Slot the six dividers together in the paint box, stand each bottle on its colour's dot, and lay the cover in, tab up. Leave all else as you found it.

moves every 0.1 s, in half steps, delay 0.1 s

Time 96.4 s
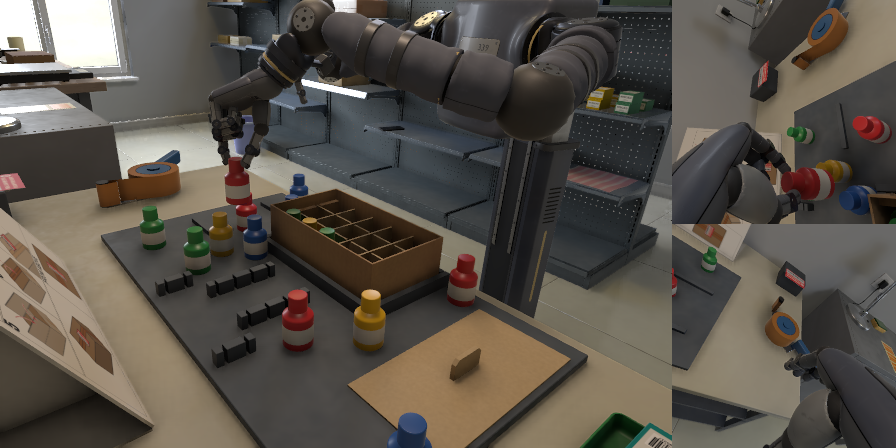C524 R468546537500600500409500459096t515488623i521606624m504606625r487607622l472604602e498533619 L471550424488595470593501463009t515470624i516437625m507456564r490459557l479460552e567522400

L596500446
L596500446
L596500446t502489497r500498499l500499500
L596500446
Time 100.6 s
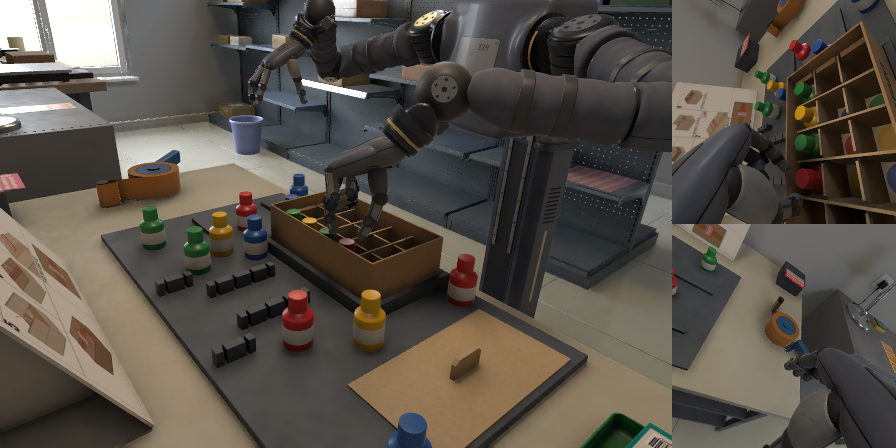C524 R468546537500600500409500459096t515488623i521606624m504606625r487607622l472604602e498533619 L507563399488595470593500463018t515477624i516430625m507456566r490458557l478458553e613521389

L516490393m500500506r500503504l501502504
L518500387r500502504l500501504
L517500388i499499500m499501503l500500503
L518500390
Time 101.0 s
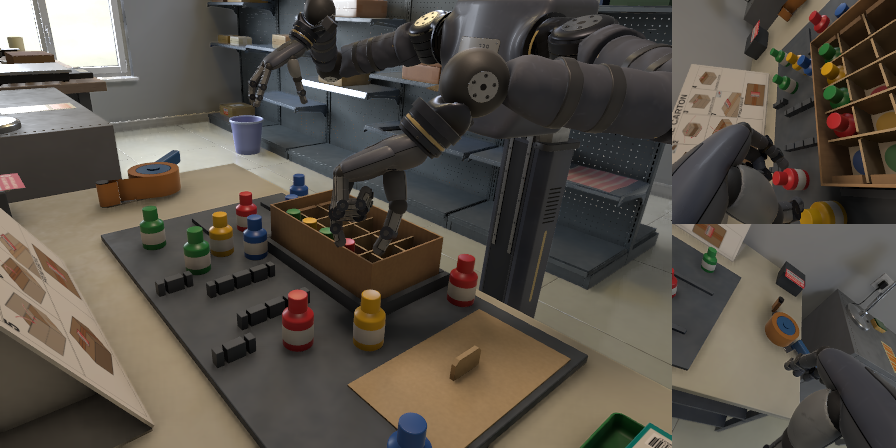C524 R468545537500600500409500459096t515488623i521606624m504606625r487607622l472604602e498533619 L510561376488595470593500463021t515478624i516428625m507456573r490461564l478461558e616520389

L517500391m500500501r500499501
L515500390r500499501e475498498
L515500390r500499501
L518500387r500500501
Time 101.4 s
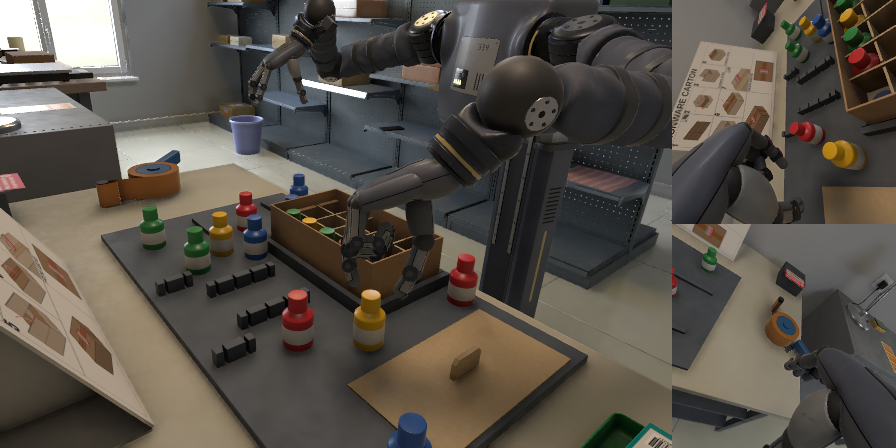C524 R468545537500600500409500459096t515488623i521606624m504606625r487607622l472604602e498533619 L514561353488595471593500463022t515479624i515427625m506456574r490460565l478461559e611520389

L515502390r500500501
L514506403
L512514417
L510522435
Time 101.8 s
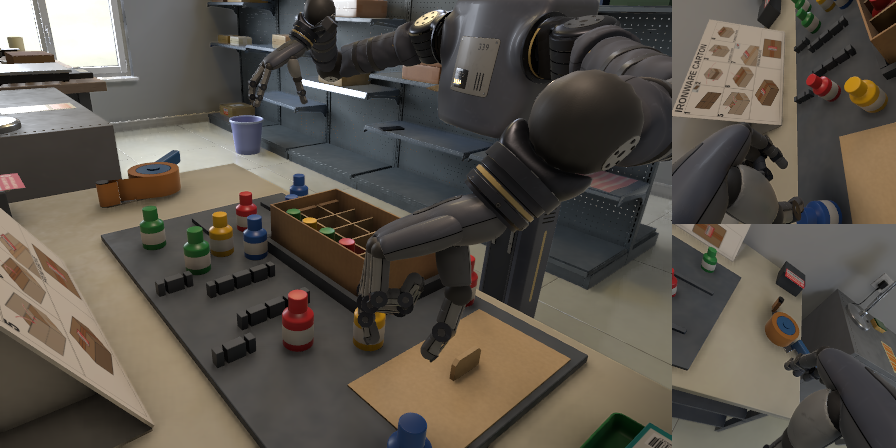C524 R468546537500600500409500459096t515488623i521606624m504606625r487607622l472604602e498533619 L517562331488595471593501463022t515479624i515427625m506456574r490460566l478461559e596521390

L507534461
L505536482
L503522492
hold
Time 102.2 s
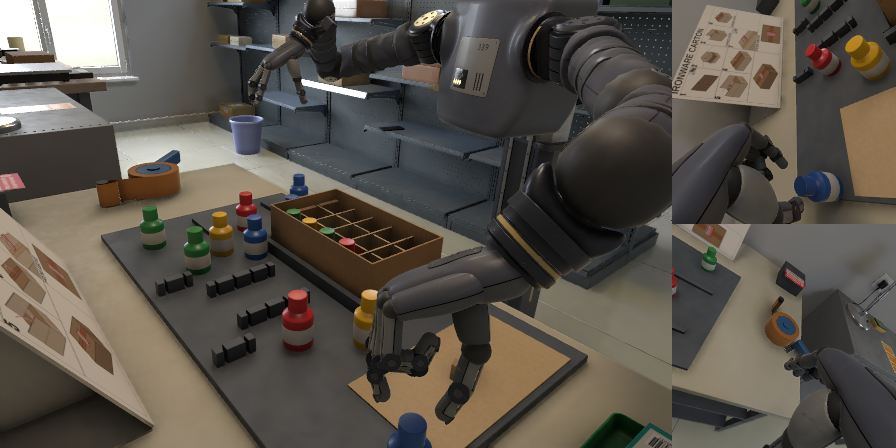C524 R468546537500600500409500459096t515488623i521606624m504606625r487607622l472604602e498533619 L518569324488595471593500463022t515479624i515427625m506456574r490460566l478461559e588521391

hold
L503508499t500498500i500502500
L501518498t500490500i501510500
L500522500t500497500i501503500
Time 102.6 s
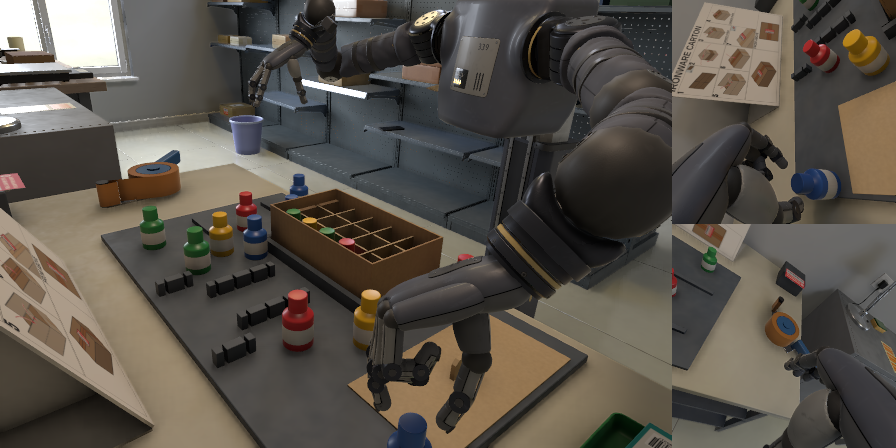C524 R468545537500600500409500459096t515488623i521606624m504606625r487607622l472604602e498533619 L518571324488595470593500463017t515475624i515430625m506456574r490460566l478461559e588522391

L500518500t500493499i501507499m500500498r500499498l501500498
L500510500t500497500i500504500m499500500r500499500l501500500
Li499503500m500500501r500500501l500500501
Lt500501500i499499500m500500501
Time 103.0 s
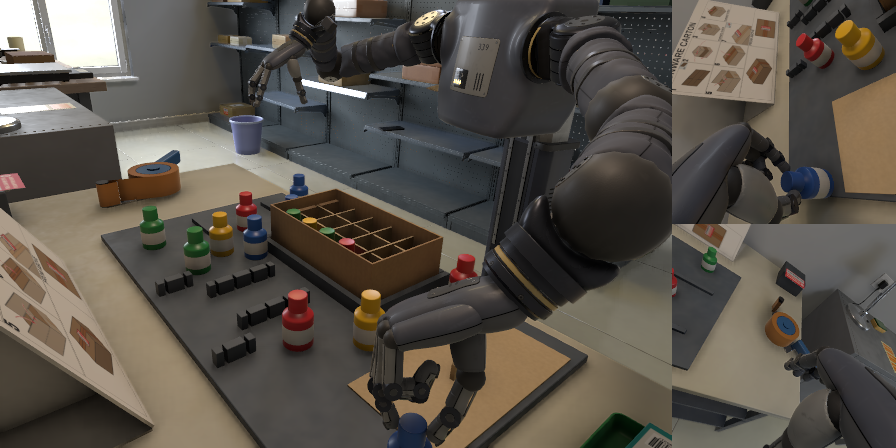C524 R468545537500600500409500459096t515488623i521606624m504606625r487607622l472604602e498533619 L518573324488595470593500463010t515471624i516435625m506456573r490459565l479461559e587523392

L500498500t500496499i500503499m500500499r500500499l500500499
L500482500t500492498i501508498m500500497r500500497l501500497
L502460501t501491498i502509498m500500497
L502428508t501490497i502510497m500500497r500500497l501500497
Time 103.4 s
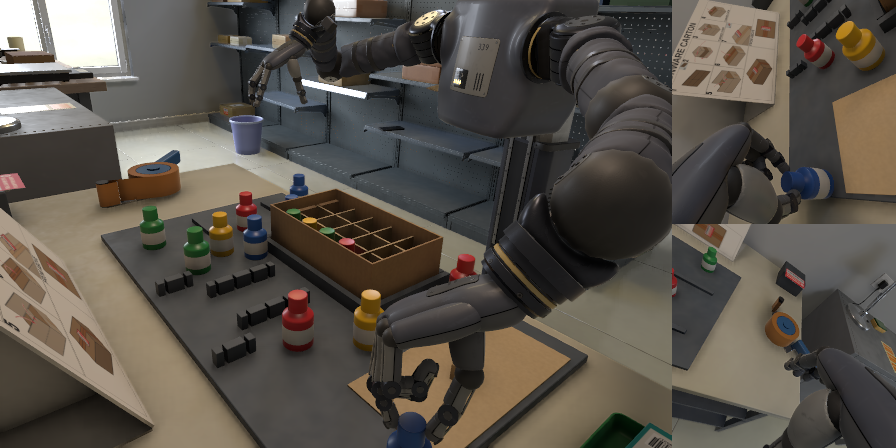C524 R468546537500600500409500459096t515488623i521606624m504606625r487607622l472604602e498533619 L518571324488595470593500463009t515470624i515436625m506456572r490460564l479461557e588522391

L499408519i501510497m500500497r500500497
L497412544m500500497r500500497l500500498e560472485
L495430569t501490498m500500497r500500497l500500498e577486489
L495460590m500500497r500500497l500499498e579498493
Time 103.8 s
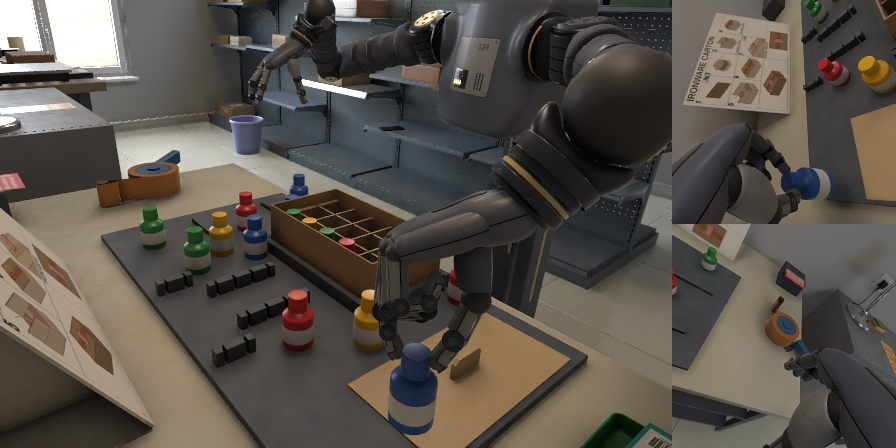C524 R468546537500600500409500459096t515488623i521606624m504606625r487607622l472604602e498533619 L518553330488595470593500463008t515470624i515437625m506456568r490460561l479461555e600517389

L495480602e574498497
L493496608m500500497r500499498l500499498
L493500611
L491500612
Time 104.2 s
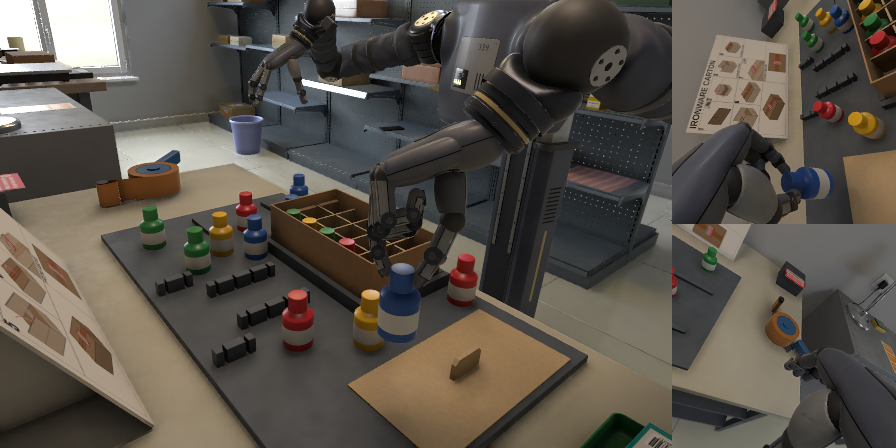C524 R468546537500600500409500459096t515488623i521606624m504606625r487607622l472604602e498533619 L516550352488595470593500464008t515470624i515437625m507456565r491459558l479460552e614517388

L492498610m500499498r499499499l500499499
L492500610
L493500608
L493500608r500499499
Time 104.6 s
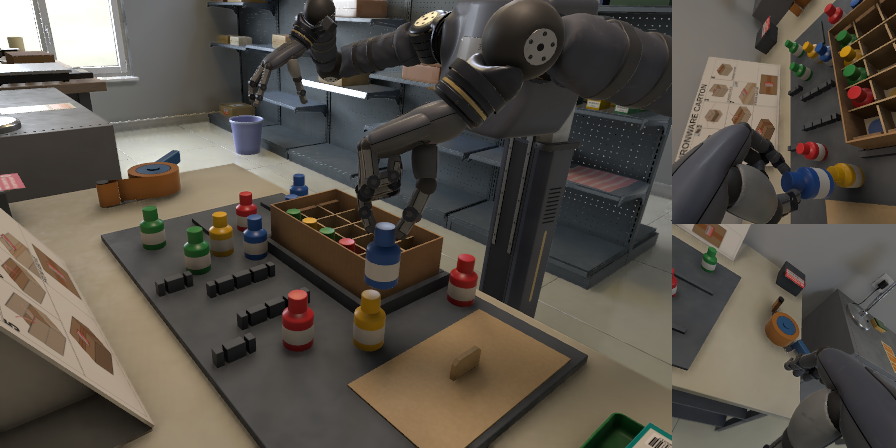C524 R468545537500600500409500459096t515488623i521606624m504606625r487607622l472604602e498533619 L515549378488595470593500464009t515470624i515437625m507455563r490458557l478458551e619516389

L493500604
L495508580
L496514550
L499512523
